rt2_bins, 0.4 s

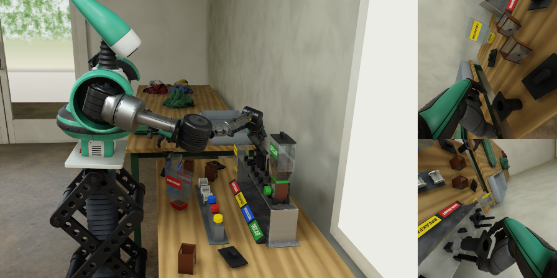R 611 64 973, 49 3 -87, -7 100 0, 35, tips 15 13 124, 14 82 125, 6 45 62, -10 43 56, -22 42 51. L 241 518 848, 1 49 -87, -100 2 1, 51, tips 15 -2 124, 15 -91 125, 6 -44 74, -10 -40 66, -21 -39 60. Base. Camera 196 -1385 1484, 13 95 -30, 99 -13 2

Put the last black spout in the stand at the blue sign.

0 126 128 108 128 123 130 203 128 128 128 128 128 128 128 128 128 128 128 128 128 128 128 128 127 108 127 128 128 142 128 124 128 128 134 128 128 128 128 128 128 128 128 128 128 128 128 128
